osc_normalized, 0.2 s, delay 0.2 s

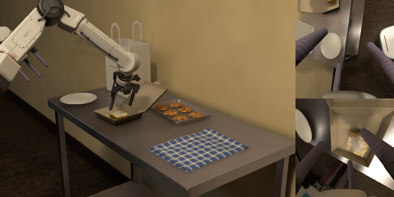R 634 -363 89, 17 45 -87, 65 -72 -24, 104. L 508 55 194, 25 -62 -74, -95 -3 -30, 116. Camera -696 -1555 688, 76 58 -31, 60 -80 -2

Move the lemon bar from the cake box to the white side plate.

[0.005, 0.008, -0.118, 0.000, 0.000, 0.000, -0.72, 0.002, -0.001, -0.001, 0.000, 0.000, 0.000, -1.00]
